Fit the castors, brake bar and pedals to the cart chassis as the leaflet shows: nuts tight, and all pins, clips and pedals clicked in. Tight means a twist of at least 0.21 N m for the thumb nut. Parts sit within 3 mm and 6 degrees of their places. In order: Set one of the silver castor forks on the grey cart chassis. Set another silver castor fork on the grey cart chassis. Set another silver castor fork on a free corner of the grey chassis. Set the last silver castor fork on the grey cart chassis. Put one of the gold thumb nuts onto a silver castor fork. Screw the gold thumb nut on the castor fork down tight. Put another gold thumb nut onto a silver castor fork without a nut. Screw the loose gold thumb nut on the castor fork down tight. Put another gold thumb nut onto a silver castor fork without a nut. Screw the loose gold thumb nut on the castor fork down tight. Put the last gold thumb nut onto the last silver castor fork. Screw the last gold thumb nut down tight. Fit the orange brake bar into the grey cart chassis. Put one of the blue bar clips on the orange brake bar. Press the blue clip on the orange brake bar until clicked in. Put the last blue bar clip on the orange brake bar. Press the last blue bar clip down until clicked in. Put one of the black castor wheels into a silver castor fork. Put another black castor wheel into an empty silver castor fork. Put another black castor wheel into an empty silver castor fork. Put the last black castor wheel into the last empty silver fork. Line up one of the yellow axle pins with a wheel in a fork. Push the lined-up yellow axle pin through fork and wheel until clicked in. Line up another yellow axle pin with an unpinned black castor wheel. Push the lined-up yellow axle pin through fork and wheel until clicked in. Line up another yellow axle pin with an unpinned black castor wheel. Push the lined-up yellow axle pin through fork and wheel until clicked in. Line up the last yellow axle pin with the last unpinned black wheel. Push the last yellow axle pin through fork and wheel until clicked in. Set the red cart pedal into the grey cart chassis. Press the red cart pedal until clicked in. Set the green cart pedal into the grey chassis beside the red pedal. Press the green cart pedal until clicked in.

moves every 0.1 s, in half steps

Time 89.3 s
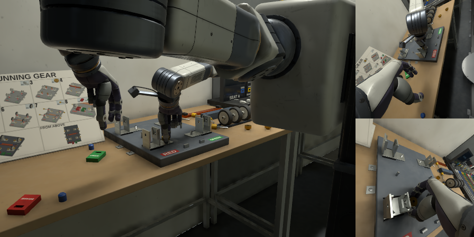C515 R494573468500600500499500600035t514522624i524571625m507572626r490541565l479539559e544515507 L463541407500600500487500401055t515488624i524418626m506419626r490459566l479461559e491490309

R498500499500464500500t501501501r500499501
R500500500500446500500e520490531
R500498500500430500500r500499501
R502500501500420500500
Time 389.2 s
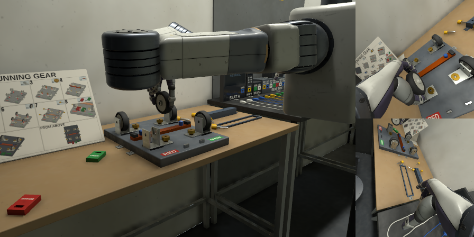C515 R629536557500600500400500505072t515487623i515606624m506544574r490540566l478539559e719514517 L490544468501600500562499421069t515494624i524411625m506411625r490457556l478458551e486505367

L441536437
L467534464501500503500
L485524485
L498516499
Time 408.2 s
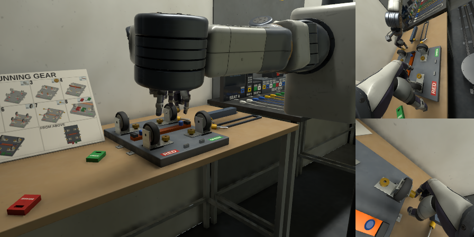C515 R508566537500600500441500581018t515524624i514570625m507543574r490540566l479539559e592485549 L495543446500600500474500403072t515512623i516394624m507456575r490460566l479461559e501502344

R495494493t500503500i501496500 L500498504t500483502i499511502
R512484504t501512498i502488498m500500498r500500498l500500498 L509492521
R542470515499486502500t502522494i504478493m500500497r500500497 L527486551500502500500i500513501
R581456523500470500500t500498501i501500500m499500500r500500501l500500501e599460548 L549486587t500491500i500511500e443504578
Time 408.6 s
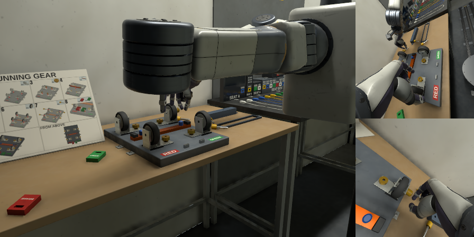C515 R512562538500600500436500577000t516538621i517554621m507543572r490540564l479540558e597484552 L498541452501600500474500404049t515496625i515408626m507456575r490460566l479461559e498502347

R613450526500454500500t499491502i499510502r500500502e637456557 L569488614t500491499i500510499e428502609
R630454524500444500500m500500502e664462553 L576492629499502502500t500489500i500510500e428502632
R635462522500442500500i499505501e679478543 L576500631t500490500i500511500e436504645
R635466519500442500500 L573508627500502500500t500490500i500512500e448502649
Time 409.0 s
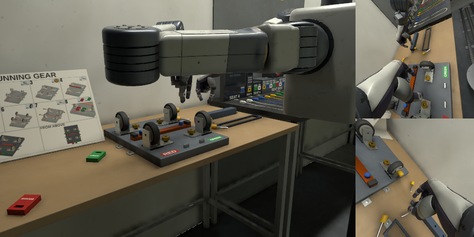C515 R538554543500600500413500550015t515526624i515568625m506543574r490540566l479539560e626476562 L512540477500600499472499404030t515484625i515422626m507456575r490460566l479461559e485503372

R635468519498442499500e690510513 L572514624503502499500t501500500i500502500
R636468520498442499500e695540499 L574518625t501493499i501507499m500500498r500500499l500500499
R637472523499442497500e690558483 L574526625502502501500t500497500i500503500m499500500r499500500l501500500
R636474525499442497500e674566466 L572534624r500500501
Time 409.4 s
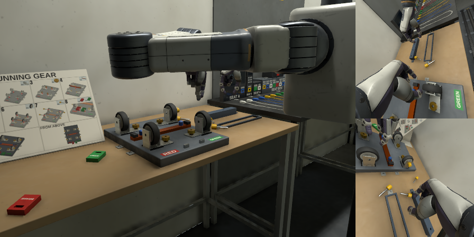C515 R564548547500600500401500513015t515525624i515568625m507543574r490540566l479539560e663482562 L527545501500600500471500404021t515478624i515428625m506456574r490460566l479461559e480504402

R634474521498440499500e658568450 L568548620500504500500t500496499i500505499m500501500r500499500
R632474520498440499500 L564562613t500499500i500501500m500500501r501500500
R618480517498448499500 L558580599
R592488515498458499500 L549602583t500502501
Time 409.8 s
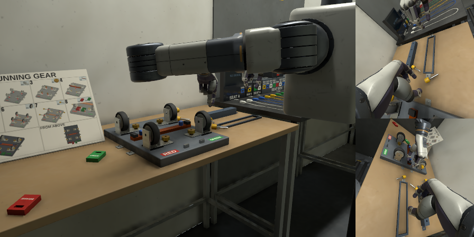C515 R588543550499600500403499476015t515525624i515568625m507543574r490540566l479539560e691496552 L539557523500600499469499405019t515477624i515429625m506457574r491460566l479461559e485509429

R556494509498474499500 L531604557502500501500t500501500r499500500
R525498504 L513588527
L501558507
L498532499
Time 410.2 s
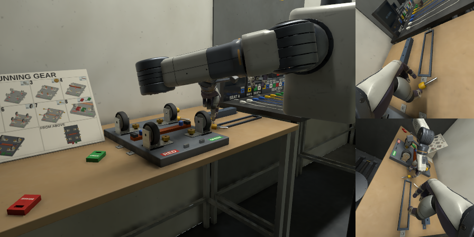C515 R593543551499600500405499468015t515525624i515568625m507543574r490540566l479539560e696501548 L542572528500600500469500405020t515478624i515429625m506456575r490460566l479461559e490519436

L498514499
R502500501
hold
hold
hold
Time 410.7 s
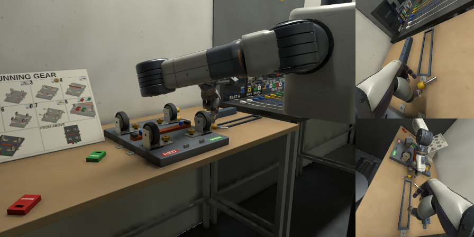C515 R594543551500600499405500468015t515525624i515568625m507543574r490540566l479539560e696501548 L542574528500600500469500405020t515478624i515429625m506456575r490460566l479461559e490520436

L497508501500506500500
L497514501500510500500
L497522501500510500500e499502497
L499526502
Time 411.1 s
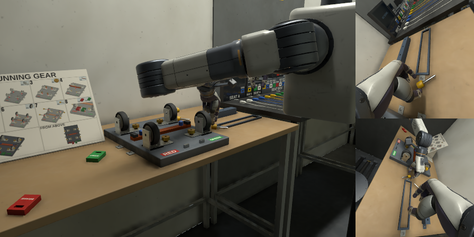C515 R594543551500600499405500468015t515525624i515568625m507543574r490540566l479539560e696501548 L542577528500600500464500407020t515478624i515429625m506456575r490460566l479461559e490521436

L500528500
L501526498
L500520500
L499512502
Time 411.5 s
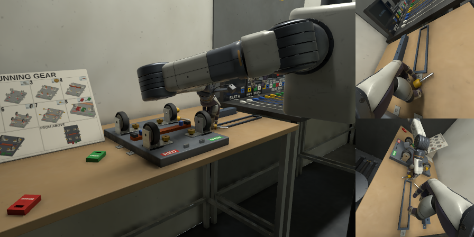C515 R594543551500600499405500468015t515525624i515568625m507543574r490540566l479539560e696501548 L542581528500600500464500407020t515478624i515429625m506456575r490460566l479461559e490523436

L500506500
L500502500
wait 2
Lt500495500i500505500
hold
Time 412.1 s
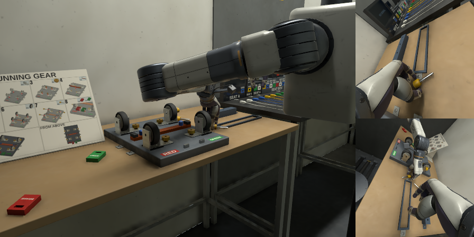C515 R594543551500600499405500468015t515525624i515568625m507543574r490540566l479539560e696501548 L542581528500600500464500407019t515477624i515429625m506456575r490460566l479461559e490523436

hold
Lt500496500i500506500
Lt500496500
Li500506500
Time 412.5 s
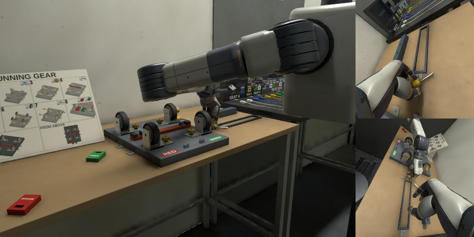C515 R594543551500600499405500468015t515525624i515568625m507543574r490540566l479539560e696501548 L542581528500600500464500407011t515471624i515435626m506456575r490460566l479461559e490523436

Lt500496500i501507500
Lt500499500i500503499
Lt500493498i501509497m500500498r500500499l500500499
Lt501487496i502514495m500500497r500500497l500500497
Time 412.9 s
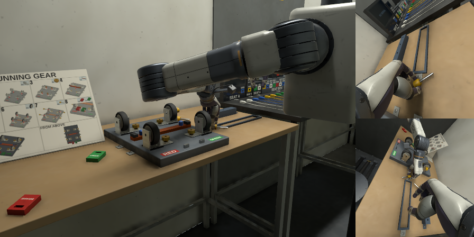C515 R594543551500600499405500468015t515525624i515568625m507543574r490540566l479539560e696501548 L542581528500600500464500407009t515470625i515437626m506456575r490460566l479461559e490523436

Lt502483494i503517494
Lm500500497r500500497
L498490499t501483495i502517494m500500497r500500497l501499498
L493472496i502517494m500500497l501499498
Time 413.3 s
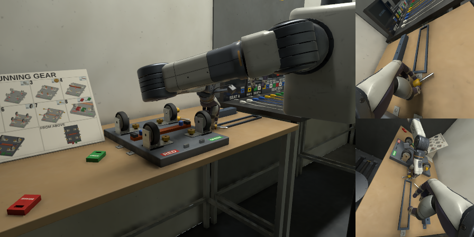C515 R594543551500600499405500468015t515525624i515568625m507543574r490540566l479539560e696501548 L542581528500600500464500407007t515469624i516438625m506456571r490460562l479461556e490523436

L472444489500494500500m500500497r500500497l501499498
L438426476500484500500m500500497r500499497l500500498
L409420463501474498500
L388424454501470498500m500500497r500499497l500500498e465450420
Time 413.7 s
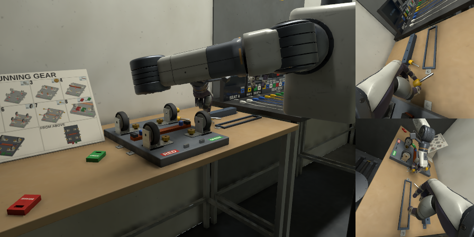C515 R594543551500600499405499468015t515525624i515568625m507543574r490540566l479539560e696501548 L532569524500600500473500404007t515469624i515438625m506456567r490459559l479460554e486517428

L379430451499466497500
L374440451498466499500m500500497r500499498l500499498
L372446450498464499500
L372452448500466500500
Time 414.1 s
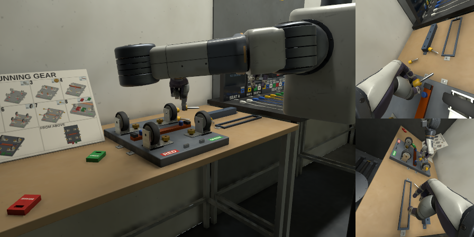C515 R594543551500600499405499468015t515525624i515568625m507543574r490540566l479539560e696501548 L507556515501600500496500400007t515469624i515438625m506456564r490458557l478459551e481509411

L370456447501464498500m500499498r499498499l500499499e493474424
L367460448500464500500
L367466448498464499500
L365472447498464499500
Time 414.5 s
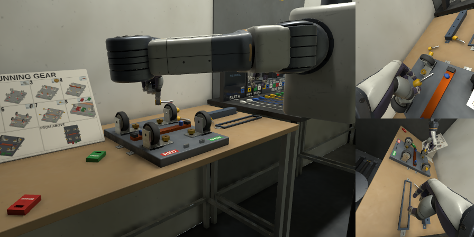C515 R594543551500600499405499468015t515525624i515568625m507543574r490540566l479539560e696501548 L482548504502600501520500402008t515469624i515438625m506455562r489457556l478458551e480505398

L367480448501464498500
L365488447501464498500e503492465
L364500446500462500500e502494474
L365512447500462500500e501498485
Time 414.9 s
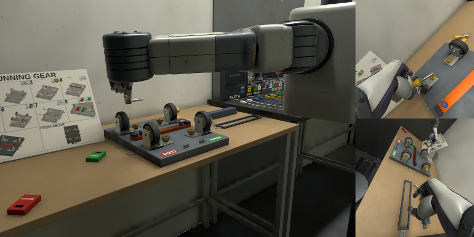C515 R594543551500600499405499468015t515525624i515568625m507543574r490540566l479539560e696500548 L455545494503600502544500410008t515469624i515438625m506455562r489457556l478458551e480504391

L377542450500466500500e502510488
L397574459500472500500
L431592472500480500500
L465584486
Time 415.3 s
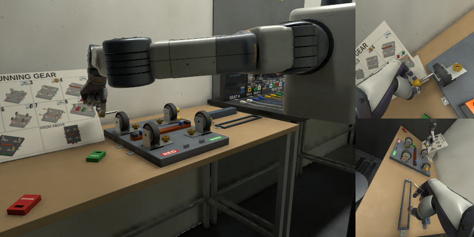C515 R594543551500600499405500468015t515525624i515568625m507543574r490540566l479539560e696501548 L434557486504600502561499421008t515469624i515438625m506455562r489457556l478458551e481508390

L490558497
L502530501
L502514501
hold
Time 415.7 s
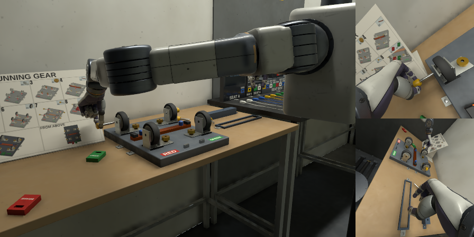C515 R594543551500600499405500468015t515525624i515568625m507543574r490540566l479539560e696501548 L433565485503600503562500421008t515469624i515438625m506455562r489457556l478458551e481511390

hold
hold
hold
L503498499499500502500
L503498499498498504500
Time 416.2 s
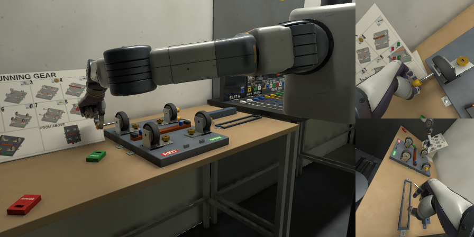C515 R594543551500600499405500468015t515525624i515568625m507543574r490540566l479539560e696501548 L433566485503600502562500421008t515469624i515438625m506455562r489457556l478458551e481511390

L503498499
L504498500499498502500
L505498503
L509498505
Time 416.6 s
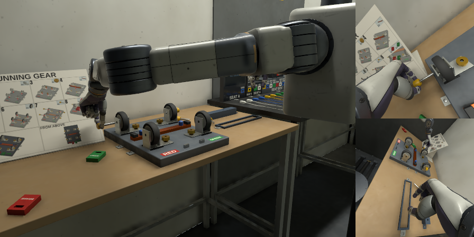C515 R594543551500600499405500468015t515525624i515568625m507543574r490540566l479539560e696501548 L434565485502600502563500422008t515469624i515438625m506455562r489457556l478458551e481511390

L508498506
L508498506
L506500506
L506500506
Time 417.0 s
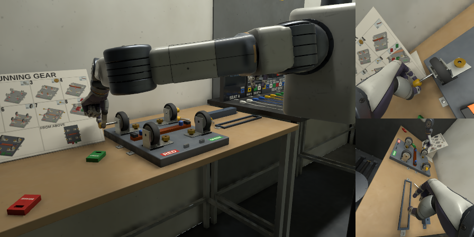C515 R594543551500600499405500468015t515525624i515568625m507543574r490540566l479539560e696501548 L435565486502600502563500422008t515469624i515438625m506455562r489457556l478458551e481511390

L506500506
L508500506
L508500506
L508500506t503483494
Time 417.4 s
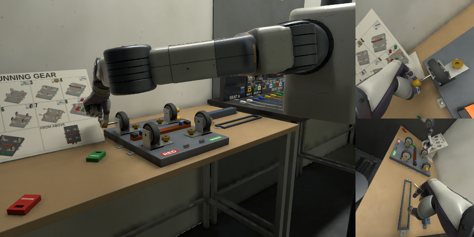C515 R594543551500600499405500468015t515525624i515568625m507543574r490540566l479539560e696501548 L437565488502600502563500422008t515469624i515438625m506455562r489457556l478458551e481511390

L507500504
L504500502
hold
hold
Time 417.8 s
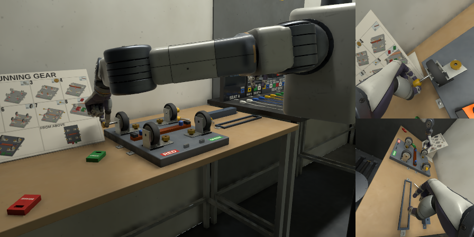C515 R594543551500600499405500468015t515525624i515568625m507543574r490540566l479539560e696501548 L438565488502600502563500422008t516469624i515438625m506455562r489457556l478458551e481511391

L504500505t502476491i504524491m500500501
L509500509497500501500t503473489i505526489
L516500513i505527489
L516500513t503473489
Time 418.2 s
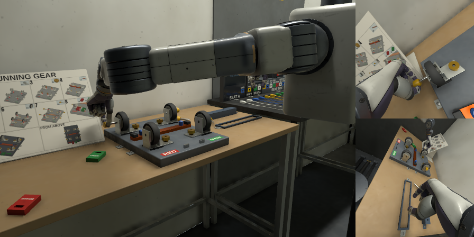C515 R593543551500600499405500468015t515525624i515568625m507543574r490540566l479539560e696501548 L439565489501600500563499422007t515468624i515438626m506455563r489457556l478458551e481511392

L516500513i505527488
L516498513
L514498512
hold
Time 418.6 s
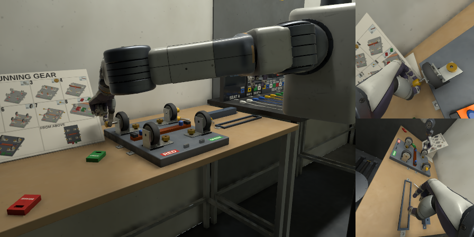C515 R593543551500600499405500468015t515525624i515568625m507543574r490540566l479539560e696501548 L440565490501600500563500422007t514467623i516437626m506455563r489457556l478458551e480511392

hold
hold
L502498501t504480493i503522492
L497498496t502493498i501508498
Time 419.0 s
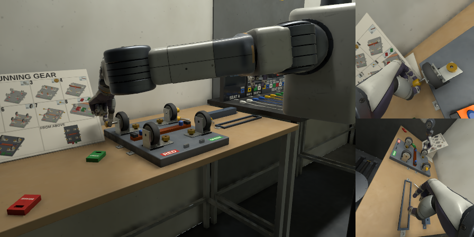C515 R593543551500600499405500468015t515525624i515568625m507543574r490540566l479539560e696501548 L440565490501600500563500422007t514468624i515437626m506455563r489457556l478458551e480511393

Lt500501500i500499500
L496500495t499503500i500497500
L489500492t499505500i500495500
L482500483t500507500i500494499m500502503r500502504l501502504
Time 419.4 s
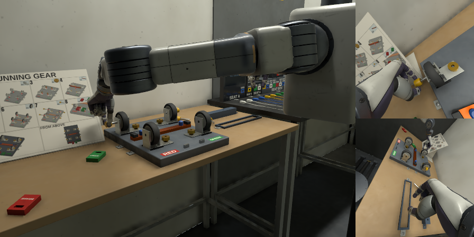C515 R594543551500600499405500468015t515525624i515568625m507543574r490540566l479539560e696501548 L439565489501600500563500422013t514472624i515433626m506455563r489457556l478458551e481511392

L478502477t501505500i500496499m500501503r500501503l500501503e501490485
L484504475m500502508r500502507l501502506e501494485
L499506472499500502500m500501507r500500504
L517510473498502504500t500500501m500500506r500501503l500501502
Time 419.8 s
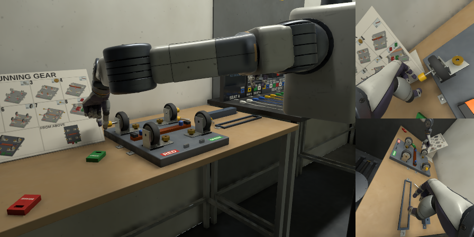C515 R594543551500600499405499468015t515525624i515568625m507543574r490540566l479539560e696501548 L437566484501600500563500422017t515476624i515430625m506457571r490459562l478461557e481510389

L524508485i499501501m500499503r500500502l500500502
L521502502r500500502
L519500515i500501500m500500502r500500502l501501502
L524502519r500500502l501500501
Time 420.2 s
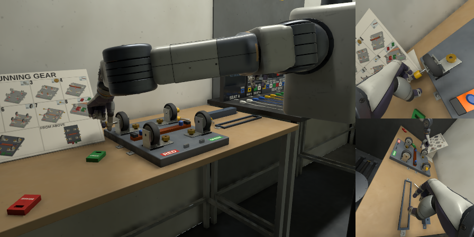C515 R593543551500600499405500468015t515525624i515568625m507543574r490540566l479539560e696501548 L440567484499600500562500422018t515476625i514430626m506457574r490459564l478461559e481510386

L526500523l501500501
L535500528i501502500r500501501
L541498533
L542498536
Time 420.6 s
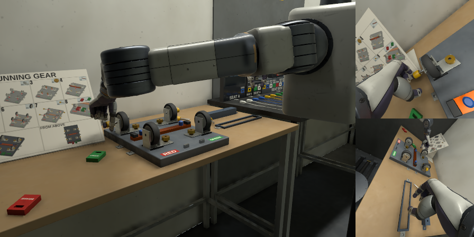C515 R592543550500600500405500468015t515525624i515568625m507543574r490540566l479539560e696501548 L442567485499600499565500424019t515476625i514427626m506457574r490460566l479461559e481511387

L540498535i502506500
Li502506499
hold
hold
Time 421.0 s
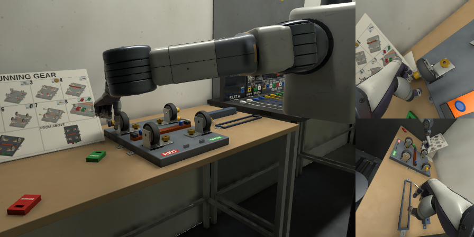C515 R593543551500600500405500468015t515525624i515568625m507543574r490540566l479539560e696501548 L445567488499600500564500423017t515476625i514430625m506457574r490460566l479461559e481511389

hold
R492502507500500500500t500497500i500503500 L500490500t500499500
R476506507 L488478484
R450518509500502500500 L508450468500518500500
